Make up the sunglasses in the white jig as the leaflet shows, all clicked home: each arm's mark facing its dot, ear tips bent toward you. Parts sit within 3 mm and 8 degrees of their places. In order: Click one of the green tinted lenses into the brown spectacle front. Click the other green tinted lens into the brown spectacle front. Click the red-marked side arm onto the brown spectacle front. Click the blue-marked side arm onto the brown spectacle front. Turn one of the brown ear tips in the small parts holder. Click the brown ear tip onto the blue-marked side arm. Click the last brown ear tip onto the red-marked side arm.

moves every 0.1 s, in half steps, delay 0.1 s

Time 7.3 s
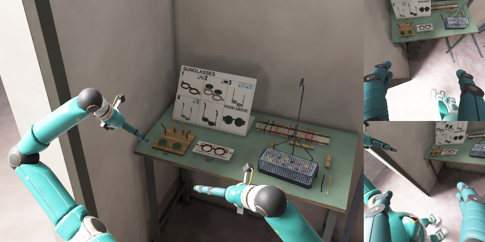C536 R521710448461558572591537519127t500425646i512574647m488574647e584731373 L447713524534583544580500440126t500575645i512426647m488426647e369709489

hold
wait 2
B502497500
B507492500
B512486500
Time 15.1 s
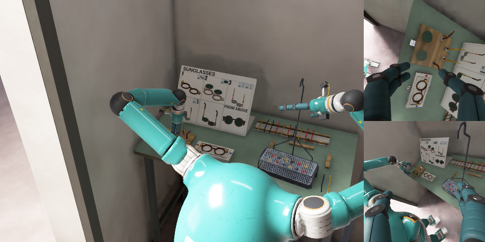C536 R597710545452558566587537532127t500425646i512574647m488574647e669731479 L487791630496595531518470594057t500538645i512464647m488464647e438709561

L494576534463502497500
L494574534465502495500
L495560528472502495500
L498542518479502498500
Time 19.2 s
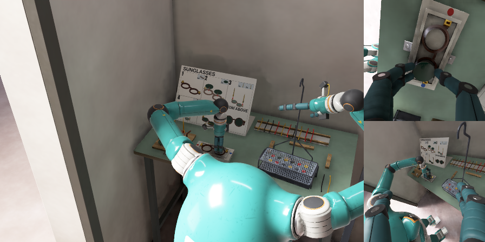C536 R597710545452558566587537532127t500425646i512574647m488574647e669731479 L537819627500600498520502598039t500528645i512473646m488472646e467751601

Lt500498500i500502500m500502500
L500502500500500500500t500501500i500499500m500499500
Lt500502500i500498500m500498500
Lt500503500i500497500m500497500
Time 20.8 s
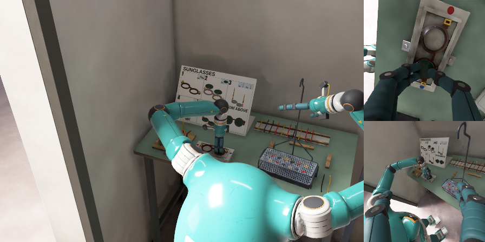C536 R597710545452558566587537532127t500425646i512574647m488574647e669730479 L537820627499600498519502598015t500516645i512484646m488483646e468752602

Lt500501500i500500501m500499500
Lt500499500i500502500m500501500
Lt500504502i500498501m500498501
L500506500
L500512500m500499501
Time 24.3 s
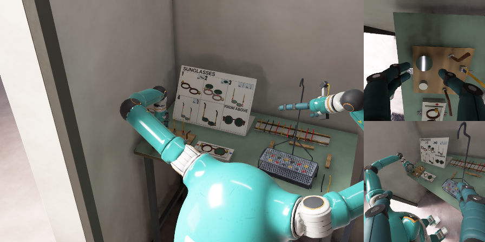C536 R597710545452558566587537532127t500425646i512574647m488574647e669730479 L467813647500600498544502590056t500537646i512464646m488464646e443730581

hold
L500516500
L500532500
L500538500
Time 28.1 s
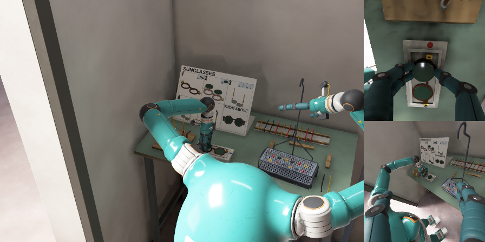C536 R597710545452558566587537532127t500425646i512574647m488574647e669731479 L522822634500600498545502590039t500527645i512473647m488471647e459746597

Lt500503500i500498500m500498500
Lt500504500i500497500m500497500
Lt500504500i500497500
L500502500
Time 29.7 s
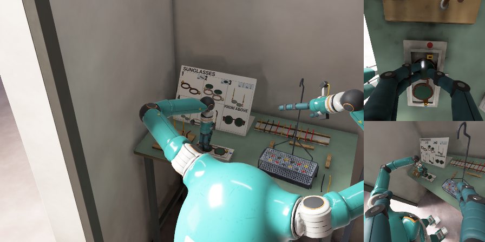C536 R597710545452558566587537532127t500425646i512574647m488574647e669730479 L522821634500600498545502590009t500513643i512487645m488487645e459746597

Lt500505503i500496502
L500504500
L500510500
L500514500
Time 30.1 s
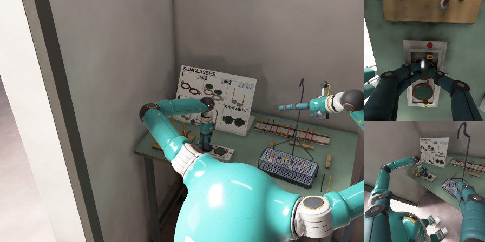C536 R597710545452558566587537532127t500425646i512574647m488574647e669730479 L522821634500600498545502590014t500516645i512485646m488485646e459746597

L500516500
L498520499
L498524499t500502500
L498526499t500503501
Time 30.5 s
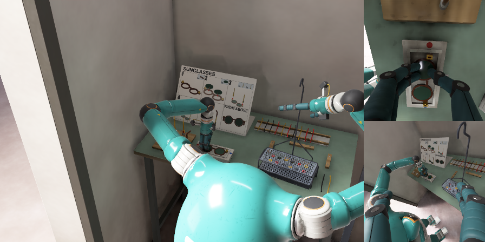C536 R597710544452558566587537532127t500425646i512574647m488574647e669731479 L522822635500600499544501590014t500515645i512484646m488485646e459747597

L498526499
L498526499i500501501m500500501
Lt500504502
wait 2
L498506499t500507502i500500501m500498501
L497482501499498502500t500507503i500499501
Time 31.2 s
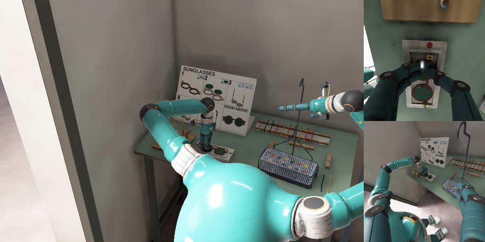C536 R597710544452558566587537532127t500425646i512574647m488574647e669731479 L522822635500600499544501590014t500515644i512484646m488485646e459747598

L490452510507492500500t500507503i500498501m500497501
L482428519518484498500t500501500i500499500m500499500
L468436529529474496500t500497499
L455452544538466494500
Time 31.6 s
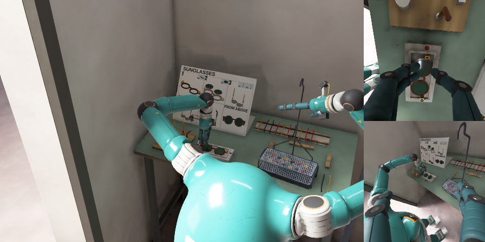C536 R597710545452558566587537532127t500425646i512574647m488574647e669730479 L520813637500600505539496592022t500522647i512483647m488483647e456742596

L446458558536458490500
L443458565523454487500
L442458567500452490500
L445464567478454493500
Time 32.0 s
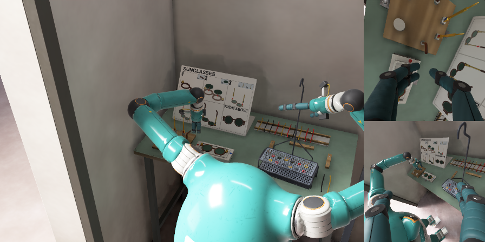C536 R597710545452558566587537532127t500425646i512574647m488574647e669730479 L509802649502596528509472595019t500519646i512483647m488483647e449734588

L455474559467460495500
L462482552463466497500
L471502539467474499500
L478534526474482502500
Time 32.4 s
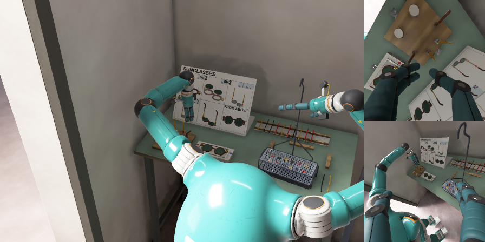C536 R597710545452558566587537532127t500425646i512574647m488574647e669730479 L499796662499600507477493597019t500519646i512483647m488483647e457739595

L484554516486488503500
L494556508
L498552503
L497544501
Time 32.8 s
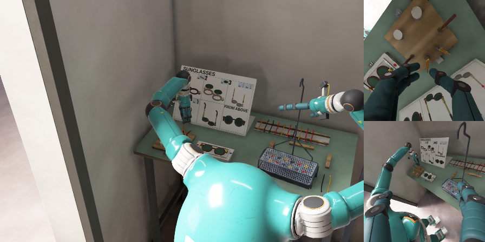C536 R597710545452558566587537532127t500425646i512574647m488574647e669730479 L496805666498600495468505595019t500519646i512483647m488483647e465746601

L500530500
hold
hold
L500500500
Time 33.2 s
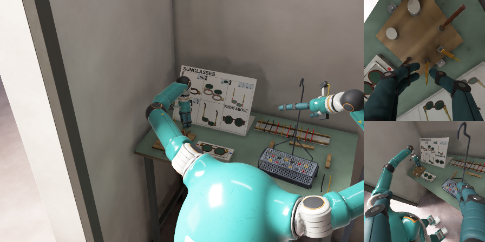C536 R597710545452558566587537532127t500425646i512574647m488574647e669730479 L495812666498600495468504595019t500519646i512483647m488483647e465748601

Lt500498500i500501500m500502500
L501506503499498502500t500494500i500506500m500506500
L500512507t500494500
L501512506500498500500t500494500i500506500m500506500
Lt500494500i500506500m500506500
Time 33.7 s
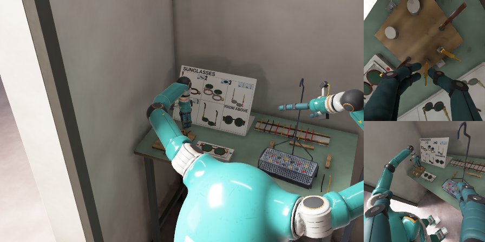C536 R597710545452558566587537532127t500425646i512574647m488574647e669730479 L496813667497600495467504594010t500514646i512487647m488487647e466749601

L500502500t500494500i500506500m500506500
Lt500494499i500506499m500506499
Lt500491496i500507497m500507497
Lt500483490i500514493m500513493
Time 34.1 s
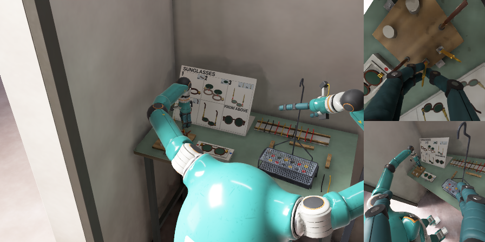C536 R597710545452558566587537532127t500425646i512574647m488574647e669730479 L496813667498600495467504594000t500507646i512493647m488494647e466749601

Lt500475485i500520489m500519490
L500488500t500476485i500521489m500518490
L500468500t500478486i500521489
L511452495502510501500i500521488
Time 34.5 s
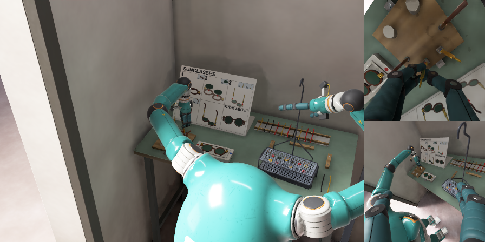C536 R597710545452558566587537532127t500425646i512574647m488574647e669731479 L496813667498600495467504594000t500502643i512495646m488499644e466749601

L525448488501526503500t500478485i500520489
L541460482501542503500
L555478477501552503500
L558490472502558504500e505488503
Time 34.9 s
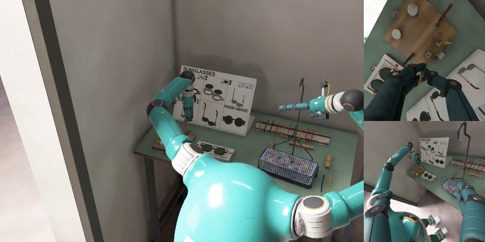C536 R597710545452558566587537532127t500425646i512574647m488574647e669730479 L501803665496600497484503599000t500502643i512496646m488499644e467745601

L554494467502562504500
L543492462499562504500
L536490454498560506500
L526492448498560506500
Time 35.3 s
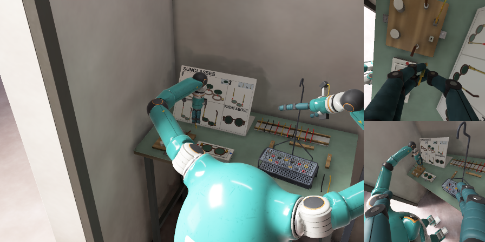C536 R597710545452558566587537532127t500425646i512574647m488574647e669731480 L512801658491600500529502596000t500502643i512496646m488499644e467743601

L521494441497560505500
L515498440495558507500
L511506437495556507500
L506520453497542505500
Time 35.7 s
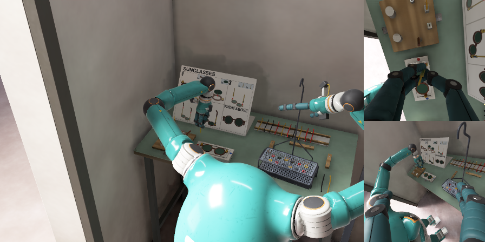C536 R597710545452558566587537532127t500425646i512574647m488574647e669731480 L516799645487599504568506573000t500502643i512496646m488499644e463741599

L502534475498522503500
L500530493499508502500
L500514500498502499500
hold
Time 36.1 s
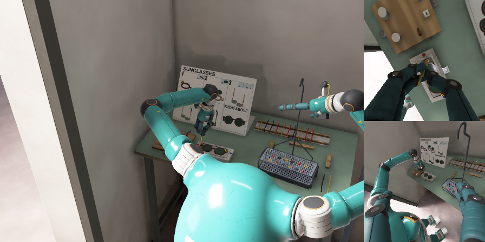C536 R597710545452558566587537532127t500425646i512574647m488574647e669731480 L517805638485599505581509557000t500502643i512496646m488499644e461741598

L500500500
hold
L502506501499500502500
L501514503
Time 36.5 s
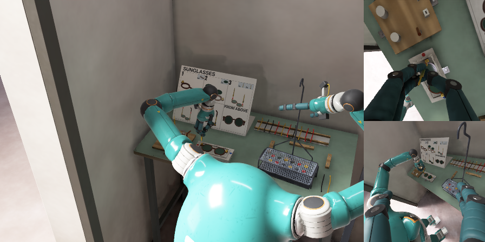C536 R597710545452558566587537532127t500425646i512574647m488574647e669731480 L517805639486599505582509557000t500502643i512496646m488499644e460742598

L501518503498500503500
L502518501498502503500
L502514501
hold
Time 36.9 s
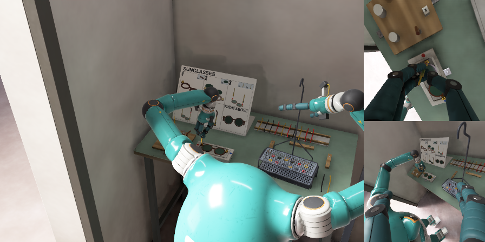C536 R597710545452558566587537532127t500425646i512574647m488574647e669731480 L517808639484599503582512556000t500502643i512496646m488499644e462743599

hold
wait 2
L499502502
L499504502
L500506500
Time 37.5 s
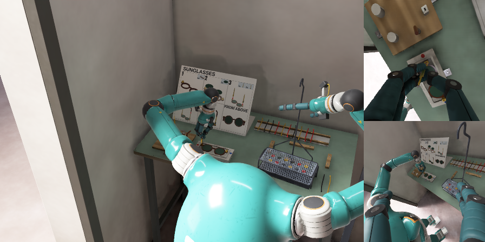C536 R597710545452558566587537532127t500425646i512574647m488574647e669731480 L517809639484599504582512556000t500502643i512496646m488499644e462744599

L500508500
L500508500502500501500
hold
hold
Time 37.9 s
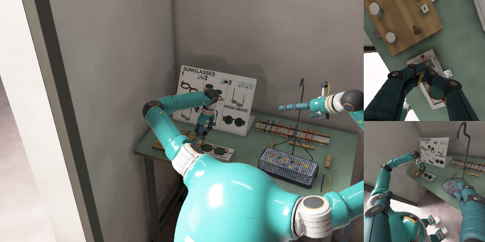C536 R597710545452558566587537532127t500425646i512574647m488574647e669731480 L517811639483598504582512556000t500502643i512496646m488499644e462744599

hold
L500504500
L500506500
L500508500
L502510501
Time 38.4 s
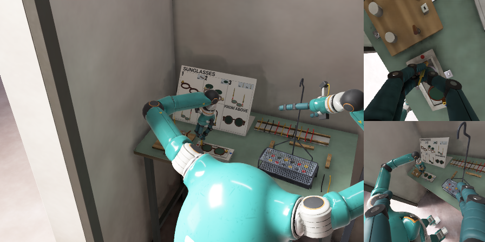C536 R597710545452558566587537532127t500425646i512574647m488574647e669731480 L517812639483598504582512556000t500502643i512495646m488499644e462745599

L500514500
L500516500
L498518499
L498520499
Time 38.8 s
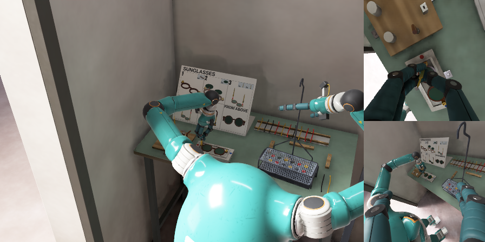C536 R597710544452558566587537532127t500425646i512574647m488574647e669731479 L518812639483598505582511556000t500501642i512495646m488499644e463745599

hold
hold
L497510498t500481488
L497502498
L498498499
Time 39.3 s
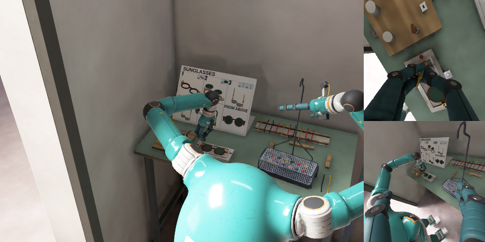C536 R597710544452558566587537532127t500425646i512574647m488574647e669731480 L518813639483598505582511556000t500500641i512495646m488499644e463745599

L498494499
hold
hold
hold
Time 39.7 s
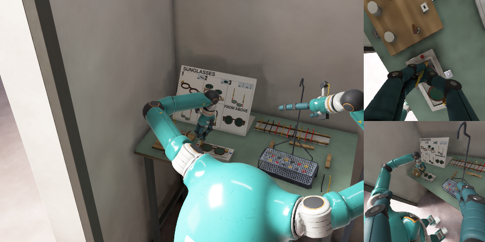C536 R597710545452558566587537532127t500425646i512574647m488574647e669731480 L517812639483598504582512556000t500500642i512495646m488500644e462745599

hold
L500504500497498501500
L500506500m500515492
L500506500498502499500t500489493i500513493m500507496
L501504498500506500500t500506500i500498498m500493500
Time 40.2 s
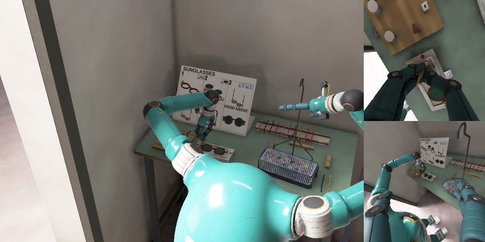C536 R597710545452558566587537532127t500425646i512574647m488574647e669731480 L517812639483598503581512557000t500500642i512495646m488500644e463745599

Lt500518503i500487500m500483502
Lt500520504i500486501m500484503
L500502500t500518503i500486501
Lt500507501i500494501m500494501
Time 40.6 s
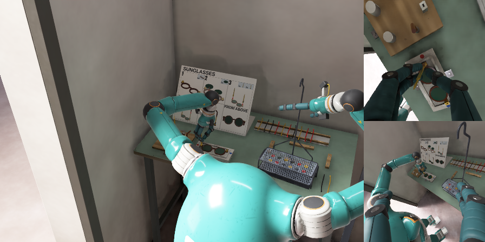C536 R597710545452558566587537532127t500425646i512574647m488574647e669731480 L518813639483598503583512555011t500514644i512486646m488487646e463745599

L498496499t500499500i500501500m500499500
L500478500m500501500
L500456500t500497500i500503500
L500438500498502499500
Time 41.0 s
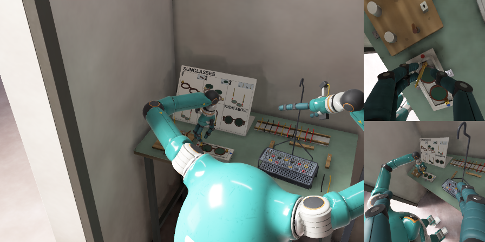C536 R597710545452558566587537532127t500425646i512574647m488574647e669731480 L517811639483598503583512555021t500519645i512481647m488482647e462745599

L496430502500506500500
L485436511507522500500
L473450522514540500500
L464472528519550501500
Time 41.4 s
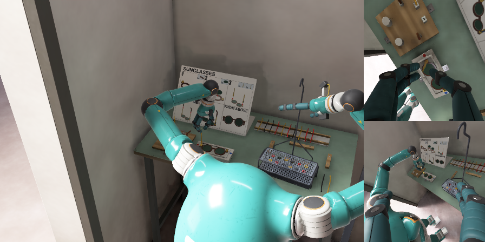C536 R597710545452558566587537532127t500425646i512574647m488574647e669731480 L516797640484598507587511549018t500518645i512483647m488483647e461739598

L460488531519554504500
L460496531520556506500
L460496533520558509500
L459496535514558512500
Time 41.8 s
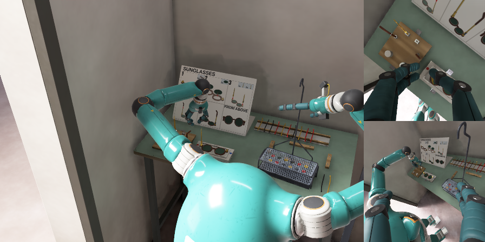C536 R597710545452558566587537532127t500425646i512574647m488574647e669731480 L508793647488596526599509512018t500518645i512483647m488483647e452734591

L456496536508558513500
L455498537503558514500
L455500537497560515500
L460500538488558514500
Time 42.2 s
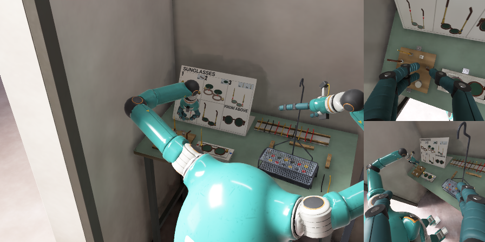C536 R597710545452558566587537532127t500425646i512574647m488574647e669731480 L499792655493593537594519470018t500518645i512483647m488483647e446729585

L460500538482556512500
L461502536478556511500
L461502536474556509500e525520527
L464504536474556506500
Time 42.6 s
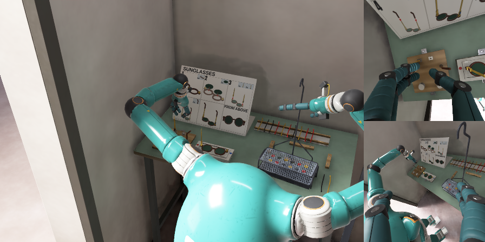C536 R597710545452558566587537532127t500425646i512574647m488574647e669731480 L490793663498596527570521432018t500518645i512483647m488483647e447731587

L465508537474556502500
L471532529480546501500
L479552520486532500500
L485560511493518500500
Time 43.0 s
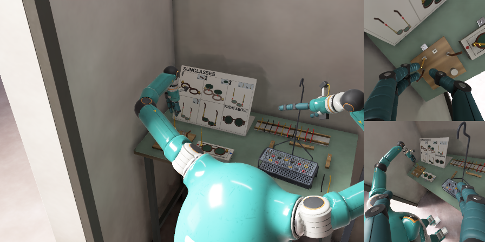C536 R597710545452558566587537532127t500425646i512574647m488574647e669731479 L483796670502600508539507408018t500518645i512483647m488483647e456738595

L494558505499506502500
L499550502
L500542500
L498524499
